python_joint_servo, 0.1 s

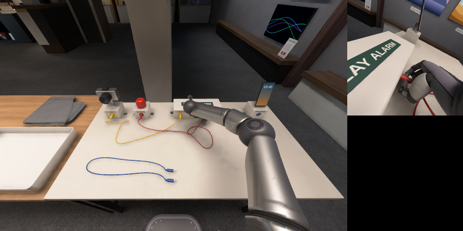R joints 95 23 63 68 63 86 -27, 639 -185 27, 42 -3 -91, -7 -100 0, 0, tips 12 32 87, 15 49 92, 6 39 52, -8 36 47. Torso joints 716. Base. Head 0 46. Camera 128 -3 571, 70 0 -72, 0 -100 0
arm.servo_j([1.654, 0.393, 1.108, 1.181, 1.098, 1.498, -0.466])
arm.gripper.move(0.000)
arm.move_thumb(0.012, 0.032, 0.087)
arm.move_index(0.015, 0.049, 0.092)
arm.move_middle(0.006, 0.039, 0.052)
arm.move_ring(-0.008, 0.036, 0.047)
torso.move(0.716)
base.move(0.000, 0.000, 0.000)
head.move(0.001, 0.803)

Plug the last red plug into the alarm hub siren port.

arm.servo_j([1.660, 0.399, 1.108, 1.187, 1.096, 1.495, -0.472])
arm.move_thumb(0.018, 0.050, 0.076)
arm.move_index(0.021, 0.025, 0.074)
arm.move_middle(0.006, 0.038, 0.052)
